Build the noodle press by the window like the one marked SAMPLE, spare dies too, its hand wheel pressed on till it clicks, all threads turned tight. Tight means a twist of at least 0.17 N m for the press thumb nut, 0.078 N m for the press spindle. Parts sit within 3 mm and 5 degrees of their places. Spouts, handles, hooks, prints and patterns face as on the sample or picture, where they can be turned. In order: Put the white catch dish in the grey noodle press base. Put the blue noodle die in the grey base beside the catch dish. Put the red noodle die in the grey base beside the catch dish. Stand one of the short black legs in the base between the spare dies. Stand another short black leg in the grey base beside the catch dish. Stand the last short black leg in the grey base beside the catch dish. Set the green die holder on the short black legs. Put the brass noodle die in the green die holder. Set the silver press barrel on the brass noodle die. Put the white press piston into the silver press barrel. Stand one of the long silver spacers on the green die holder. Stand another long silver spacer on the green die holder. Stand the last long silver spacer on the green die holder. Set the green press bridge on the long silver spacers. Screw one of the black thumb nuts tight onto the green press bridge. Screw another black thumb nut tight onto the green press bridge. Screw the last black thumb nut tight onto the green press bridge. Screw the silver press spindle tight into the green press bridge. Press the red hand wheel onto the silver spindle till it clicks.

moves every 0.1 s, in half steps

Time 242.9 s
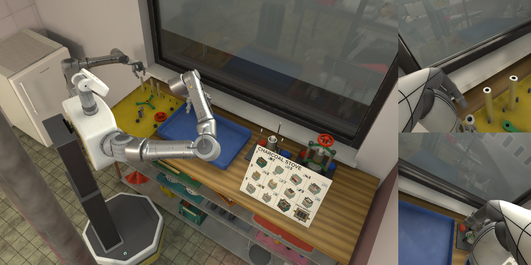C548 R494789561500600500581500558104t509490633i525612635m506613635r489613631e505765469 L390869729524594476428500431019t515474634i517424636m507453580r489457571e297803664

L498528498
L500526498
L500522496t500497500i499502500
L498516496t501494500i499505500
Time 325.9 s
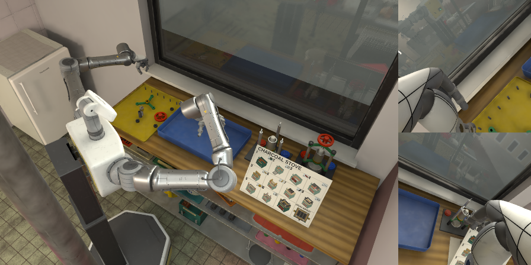C548 R509789522500600500582500557104t509490633i525612635m506613635r489613631e520765430 L403835697500600501427500432013t515470634i516428636m506453580r489456571e313778627

L496562498
L496580498
L496594496
L497598494
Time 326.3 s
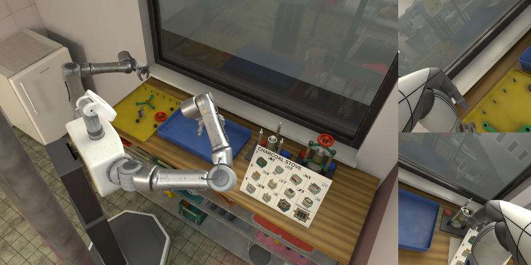C548 R509789522500600500582500557104t509490633i525612635m506613635r489613631e520765430 L402852697500600500427500432013t515470634i516428636m506453580r489456571e313787628

L497600494
L496600496
L496600496
L498598496
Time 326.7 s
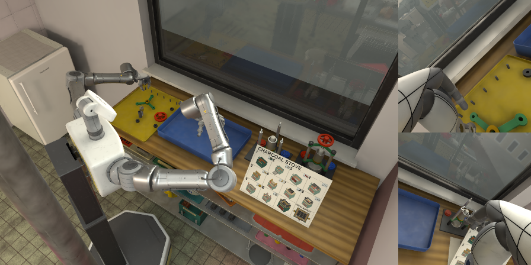C548 R509789522500600500582500557104t509490633i525612635m506613635r489613631e520765430 L402874697500600500427500432013t515470634i516428636m506453580r489456571e315802627

L496594496
L496584496
L496564496
L498540496
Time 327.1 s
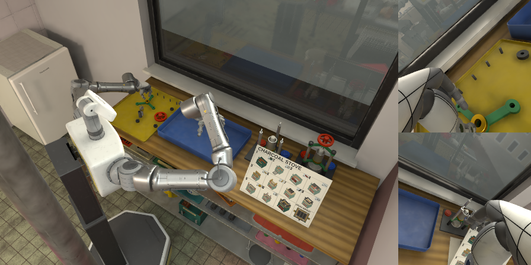C548 R509789522500600500582500557104t509490633i525612635m506613635r489613631e520765430 L401892697500600500427500432013t515470634i516428636m506453580r489456571e318814625

L498518498
hold
hold
L500496498500498500500
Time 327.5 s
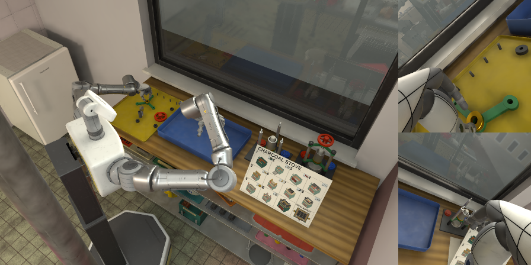C548 R509789522500600500582500557104t509490633i525612635m506613635r489613631e520765430 L401895697500600500427500432013t515470634i516428636m506453580r489456571e319816625

hold
hold
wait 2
L498504496
L496512496i500503500
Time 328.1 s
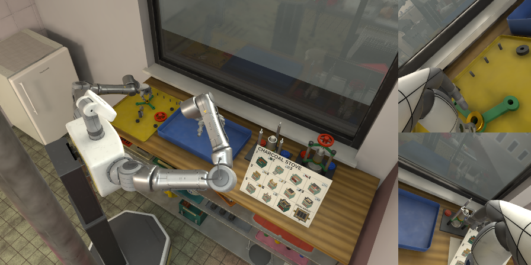C548 R509789522500600500582500557104t509490633i525612635m506613635r489613631e520765430 L401896697500600500427500431013t515470634i516428636m506453580r489456571e319817625

L498514496500502500500t501496501i501506500
L500510496i501507500
Lt501496500i501507499
Lt501494500i500506500
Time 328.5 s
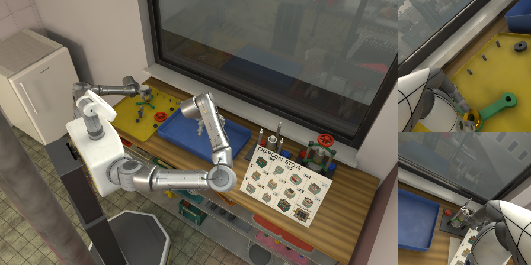C548 R509789522500600500582500557104t509490633i525612635m506613635r489613631e520765430 L401898697500600500427500432007t516467635i517435636m506453581r489456571e319818624

Li500506500
Lt500499500i500502500
Lt501489496i502511495m500500498r500500499
Lt502479492i504521491m501500496r500500497
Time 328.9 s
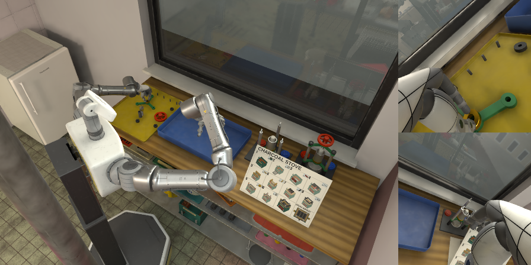C548 R509789522500600500582500557104t509490633i525612635m506613635r489613631e520765430 L401898697500600500427500432005t516466635i517437636m506452580r489456571e320818624

Lt503471488i505528486
Lt503471488m500500497r500500497
Lt503471488m500500497r500500497
L498496496500500500500t503471488m500500497r500500497
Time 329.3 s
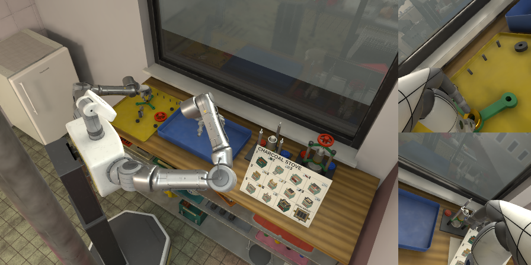C548 R509789522500600500582500557104t509490633i525612635m506613635r489613631e520765430 L401898697500600500427500432004t516465634i518437636m507452576r489456567e319818624

L498482496500498500500t503472488m500500497r500499497
L500462496500496500500t503472488m500500497r500499497
L505430494500492500500t503474490i504526488m500500497r500499497
L507406491502488500500t503471489i504528487m500500497r500499497
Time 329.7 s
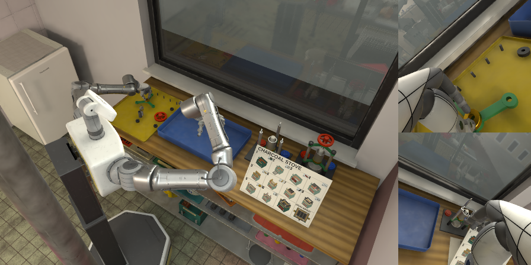C548 R509789522500600500582500557104t509490633i525612635m506613635r489613631e520765430 L401892696500600500429500429005t516466634i517437636m507452572r489455563e317815625

L507394487500484500500t503471489m500500497
L507394487500482500500t503471489m500500497r500499498e489446509
L507394489500480500500t503471489m500499498r500499499e493444509
L509392489500480500500t503471488e499448510
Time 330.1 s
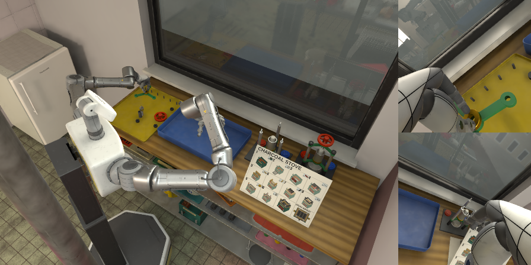C548 R509789522500600500582500557104t509490633i525612635m506613635r489613631e520765430 L403871694500600501439501421005t516466635i517437636m507452568r489454560e314804626

L509392487500480500500t503471488e499446508
L507392487500478500500t503471488
L507392487500480500500t503471488
L507392489500482500500t503471489
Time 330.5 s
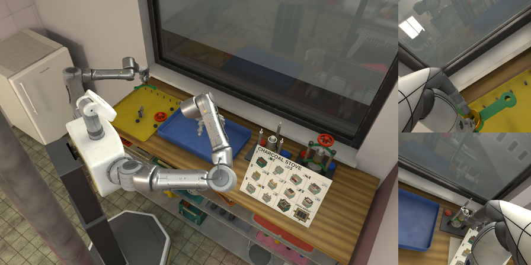C548 R509789522500600500582500557104t509490633i525612635m506613635r489613631e520765430 L405849692500600501452501412005t516466634i517437636m507451568r489454560e313792627

L507400489500484500500t503471489
L507408489500486500500t503471489
L505428490500490500500t503471488
L503450492t503471488
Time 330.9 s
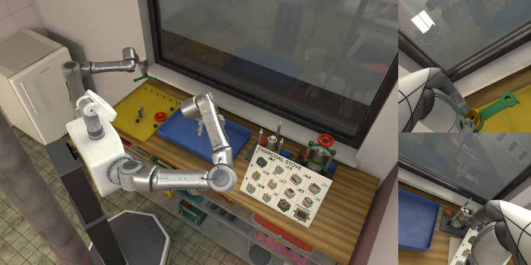C548 R509789522500600500582500557104t509490633i525612635m506613635r489613631e520765430 L406831690500600501461501408005t516466635i517437636m507451568r489454560e314784628

L501472494500498500500t503471488
Lt503471488
Lt503471489
Lt503471489
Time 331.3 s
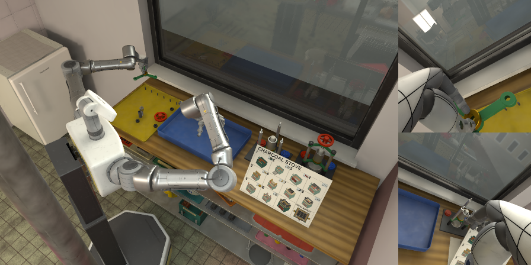C548 R509789522500600500582500557104t509490633i525612635m506613635r489613631e520765430 L407828690500600501462501408005t516465635i517437636m507451568r489454560e315783628

Lt503471489 B500499499
Lt503471488 B504493491
Lt503471488 B510482477
L505492492500500500500t503471488 B517469461
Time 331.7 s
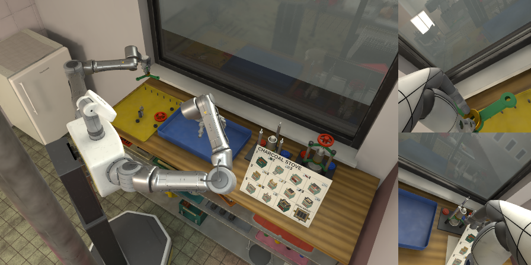C548 R511788517501600499584500555104t509490633i525612635m506613635r489613631e521765424 L414829688501600500459501409005t516466635i517437636m507451568r489454560e323783628

Lt503471488 B523457448
Lt503471488 B527450439
Lt503471488 B527447435
Lt503471489 B526448436
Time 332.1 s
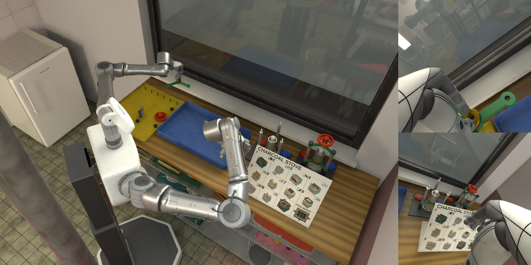C548 R538790481499600500592501540104t509490633i525612635m506613635r489613631e529765388 L472828666500600500444500417005t516465635i517437636m507451568r489454560e368783624

Lt503471489 B524454443
Lt503471489 B519464454
Lt503471488 B513476469
Lt503471488 B507488485
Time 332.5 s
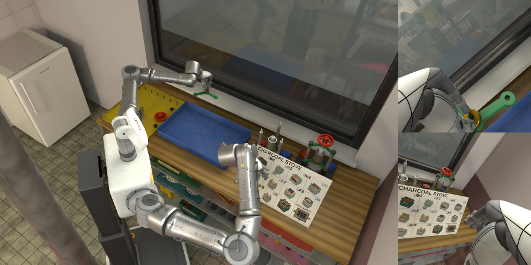C548 R551789449499600500596500527104t509490633i525612635m506613635r489613631e531765360 L511828642500600501433501425005t516465635i517437636m507451568r489454560e402782615

Lt503471488 B507493489
Lt503471488 B514488478
Lt503471488 B526477462
Lt503471488 B535468448
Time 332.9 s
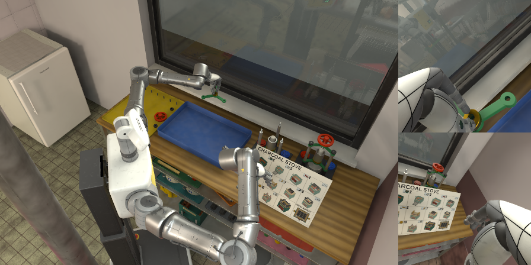C548 R553787443501600499597500522104t509490633i525612635m506613635r489613631e532765349 L522829637501600500430501429005t516465635i517437636m507451568r489454560e421783611

Lt503471488 B542461438
Lt503471488 B544458434
Lt503471488 B543460436
Lt503472488 B538464442
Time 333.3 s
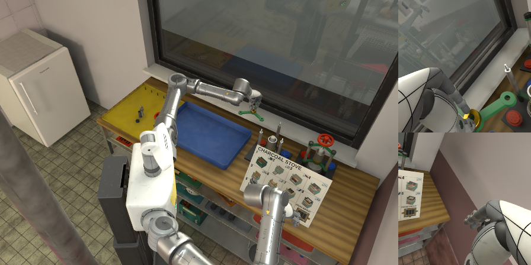C548 R574790397499600500600501502104t509490633i525612635m506613635r489613631e530765316 L583828594500600501417500444005t516465635i517437636m507451568r489454560e470783594

Lt503472488 B531471452
Lt503472489 B522480467
Lt503471489 B511491483
Lt503471489
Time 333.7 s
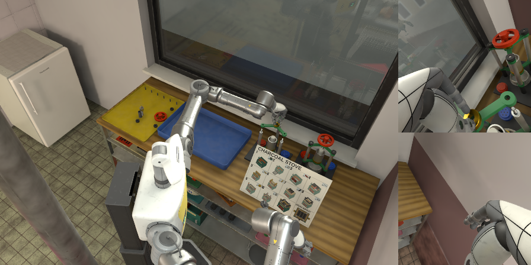C548 R578789374499600501600501492104t509490633i525612635m506613635r489613631e527765298 L607828569500600501412501453005t516465634i517437636m507451568r489454560e496782581

Lt503471489
L493498507t503471489
Lt503471488
Lt503471488
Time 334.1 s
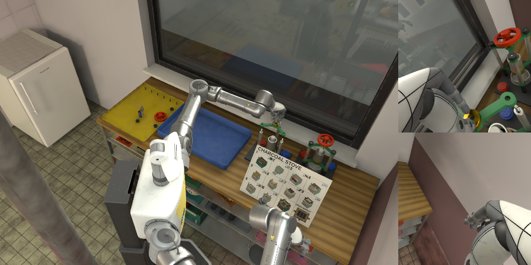C548 R577788377500600500600500492104t509490633i525612635m506613635r489613631e527765299 L606828571501600500412501453005t516465635i517437636m507451568r489454560e496783582

Lt503471488
Lt503471488
Lt503471488
Lt503471489
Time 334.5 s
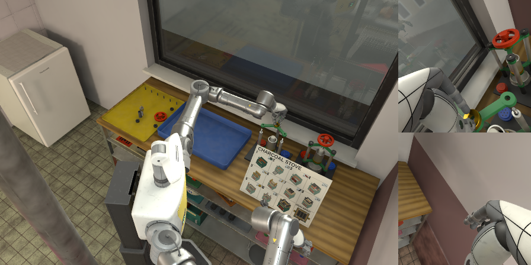C548 R577789376500600500600500492104t509490633i525612635m506613635r489613631e527765298 L607828570501600500412501453005t516465635i517437636m507451568r489454560e496783581

Lt503471489
L496498496t503471488
L492508495t503471488
L490516499t503471488
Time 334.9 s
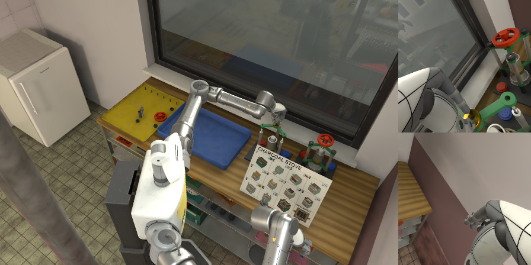C548 R577789376500600500600500492104t509490633i525612635m506613635r489613631e527765298 L606830570501600500412501453005t516465635i517437636m507451568r489454560e496783582

L490518501500498500500t503471488
L494516499t503471488
Lt503471488
Lt503471488
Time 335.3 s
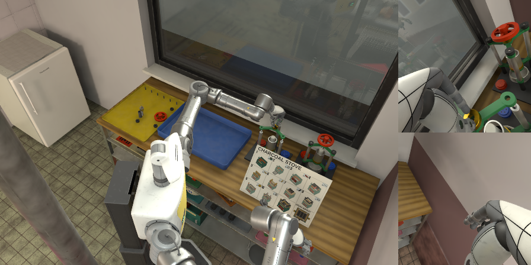C548 R577789376500600500600500492104t509490633i525612635m506613635r489613631e527765298 L605834571500600500412500453005t516465635i517437636m507451568r489454560e495785582

Lt503471488
L496494498t503471488
L496496498500502500500t503471488
L500502496500506502500t503471488
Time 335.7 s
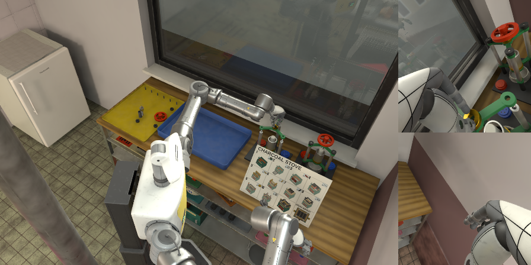C548 R577789376500600500600500492104t509490633i525612635m506613635r489613631e527765298 L605834570500600500412500453005t516465635i517437636m507451568r489454560e495785582

L503506494500508502500t503471488
L500510496t503471488
L496512498t503472488
L494512497t503472488
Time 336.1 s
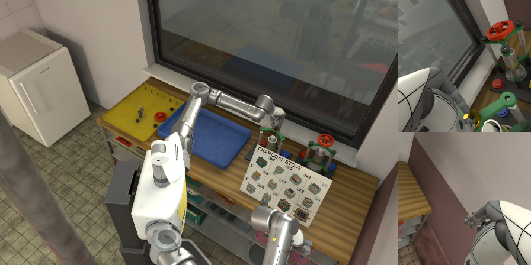C548 R577789376500600500600500492104t509490633i525612635m506613635r489613631e527765298 L606837570499600500410499456005t516465635i517437636m507451568r489454560e496787582

L496508498t503472489
Lt503471489
Lt503471489
Lt503471489
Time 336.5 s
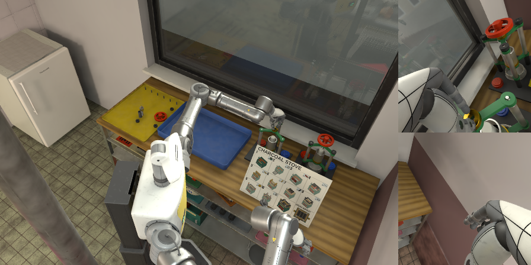C548 R577789376500600500600500492104t509490633i525612635m506613635r489613631e527765298 L606839570499600500410499456005t516465635i517437636m507451568r489454560e496788582

Lt503471489
Lt503471488
L496496498t503471488
L496498498t503471488
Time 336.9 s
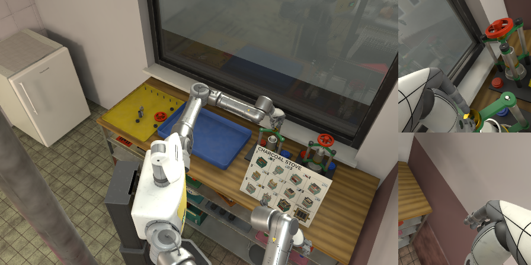C548 R577789376500600500600500492104t509490633i525612635m506613635r489613631e527765298 L606839570499600500410499456005t516465635i517437636m507451568r489454560e496788582

L496504498t503471488
L498510498t503471488
L498512498t503471488
L496508498t503471488
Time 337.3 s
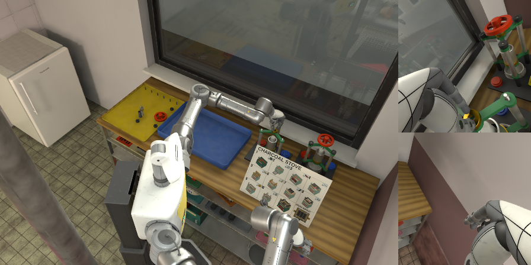C548 R577789376500600500600500492104t509490633i525612635m506613635r489613631e527765298 L606842570499600500410499456005t516465635i517437636m507451568r489454560e496789582

Lt503471488
Lt503471488
Lt503471488
Lt503471488
L498498498t503473489i505526488
Lt502482494i503516493m500500502r500501504
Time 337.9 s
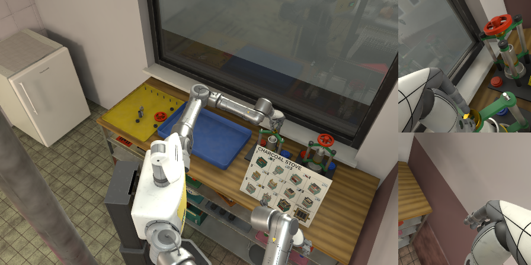C548 R577789376500600500600500492104t509490633i525612635m506613635r489613631e527765298 L606842570500600500410500456005t516465635i517437636m507451568r489454560e496790582

Lt500496498i500501498m500501506r500503507
Lt499503500i499494500m500501507r500502507
Li499494500m500501509r500501506
Lt499504500i499494500r500500505
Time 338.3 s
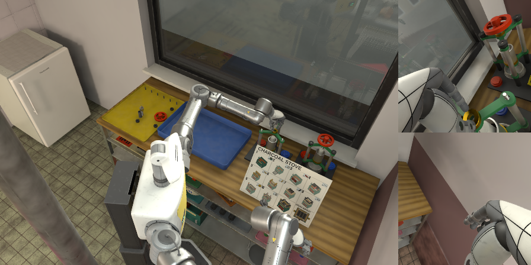C548 R577789376500600500600500492104t509490633i525612635m506613635r489613631e527765298 L606842570499600500410499456009t516467634i516431635m507453577r489456569e496790582

Li500497500m499501504
Li500499500m499500502
L496494500t500500501i500501500
L496488500t500499500
L494482499t500499500
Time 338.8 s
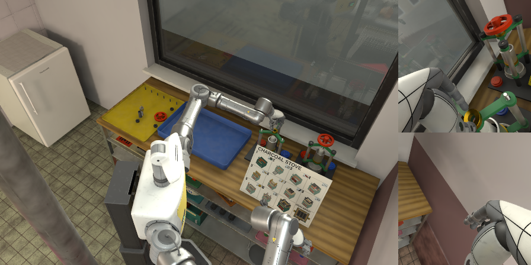C548 R577789376500600500600500492104t509490633i525612635m506613635r489613631e527765298 L606841570499600500410499456011t515469635i517430635m506453580r489456571e496789582

L494478499500498498500
L494482499
L496490500
hold
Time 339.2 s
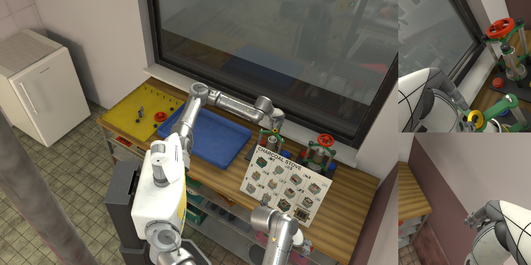C548 R577789376500600500600500492104t509490633i525612635m506613635r489613631e527765298 L605838570500600500411500455010t515468634i517430635m506453580r489456571e495787582

hold
hold
Lt500501500i500499500
Lt499507501i500490502m500500507
Lt496521502i502477503m499493528
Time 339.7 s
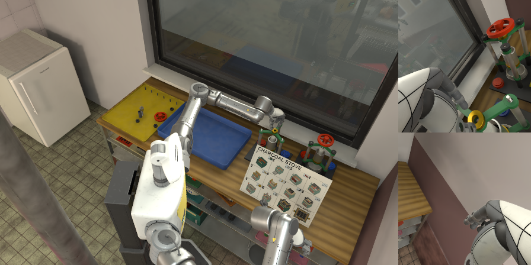C548 R577789376500600500600500492104t509490633i525612635m506613635r489613631e527765298 L606838570500600500410500455018t515473635i517424637m506453585r489456571e495787582

Lt495533501i506467501m498466549
Lt495533498i505472498m500441544
Lt497521496i507481496m501445523
Li504492498m502468504
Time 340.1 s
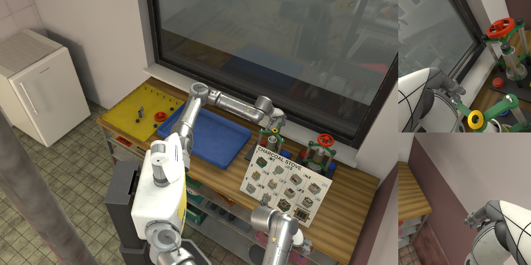C548 R577789376500600500600500492104t509490633i525612635m506613635r489613631e527765298 L606838570500600500410500455098t509508634i524393636m506394636r489456571e495787582

Lm501488499
hold
L494494501t501495501i500501500m500504500
L487490509t501491501i500505500m500509500
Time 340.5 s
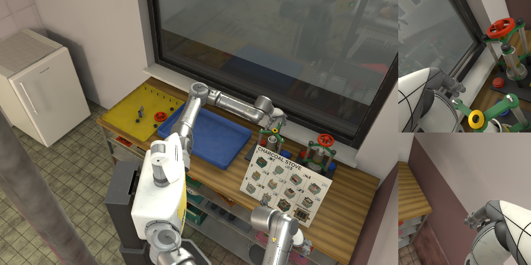C548 R577789376500600500600500492104t509490633i525612635m506613635r489613631e527765298 L605838571500600500410500455100t509507633i525390636m507391635r489456571e495787582

L480484514t502489500i500508500m500511500
L476484515t502489500i500509500m500511500
L476482515t502490500i500510500m500511500
L476484515502498500500t502490500i500510500m500511500
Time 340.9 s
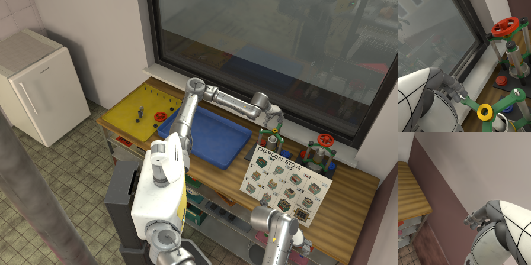C548 R577789376500600500600500492104t509490633i525612635m506613635r489613631e527765298 L601835575500600500411500455072t511493634i525402636m506406635r489456571e490780583

L476484515t502489500i500511500m500511500
L476484517t502489500i500511500m500510500
L476482517t501491500i500511500m500505500
L476482517500498500500t500498500i500505500m500504500e487440491
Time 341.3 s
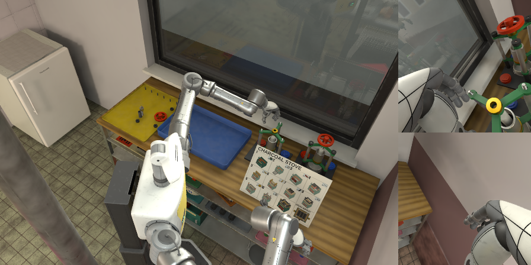C548 R577789376500600500600500492104t509490633i525612635m506613635r489613631e527765298 L597832579500600501411500455048t514480634i525416636m506416635r489456571e486771582

L479486512t500498500i500505500m500503500e493444489
Lt500498500i500502500m500502500
Lt500501500i501501500
Lt500499500i501501500m500501500
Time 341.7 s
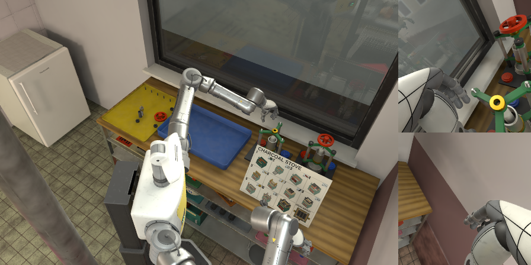C548 R577789376500600500600500492104t509490633i525612635m506613635r489613631e527765298 L596831580500600501411500454045t514480634i525419636m506419635r489456571e485763581

L494496499t500491499i500505499m500504499r500500499
Lt500500501i500501500m501500500r500501500
Lt500501500m500500501
hold
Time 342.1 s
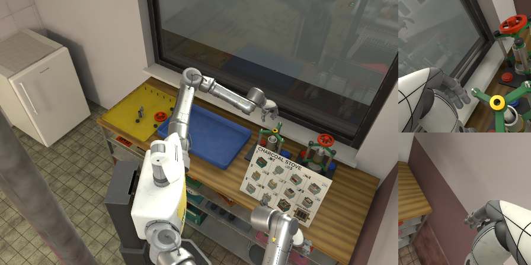C548 R577789376500600500600500492104t509490633i525612635m506613635r489613631e527765298 L596831580500600501411500454042t514478634i526420635m507420635r489457571e485762580

Lt500501500
B499503507
B497508521
B494515539
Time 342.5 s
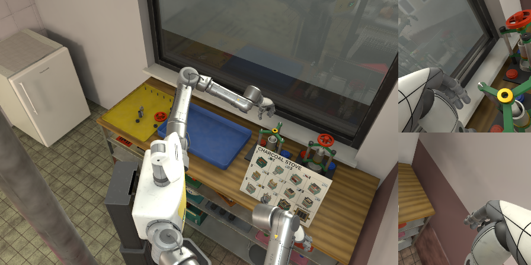C548 R579789382500600500600501496104t509490633i525612635m506613635r489613631e530765302 L589831586500600501413500450043t514479634i526420636m506420636r489457571e481762583

B492521553
B490525563
B489526568
B489526567
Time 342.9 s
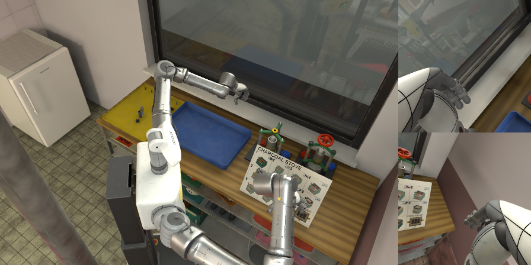C548 R581789419500600500599500514104t509490633i525612635m506613635r489613631e548765328 L554832622500600500424500435043t514479634i526420636m506420636r489457571e450762596

B491523560
B493519549
B495513534
B498506516
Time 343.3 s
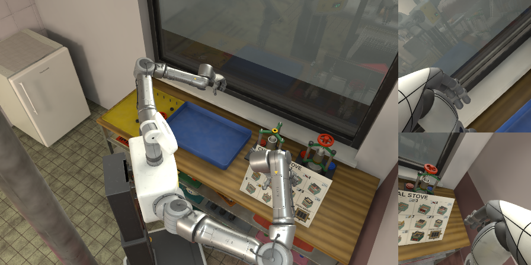C548 R579789443500600499596500527104t509490633i525612635m506613635r489613631e559765352 L526831641500600500433500426043t514479634i526420636m506420636r489457571e424762603

B500504511
B500509522
B500517540
B499523554
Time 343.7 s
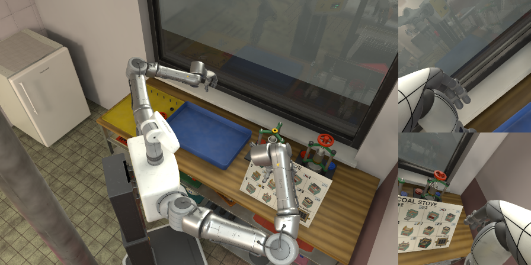C548 R580789457499600501594501535104t509490633i525612635m506613635r489613631e565765364 L510830650499600501439501421043t514479634i526420636m506420636r489457571e412763605

B499527563
B499529567
B499528565
B499525558
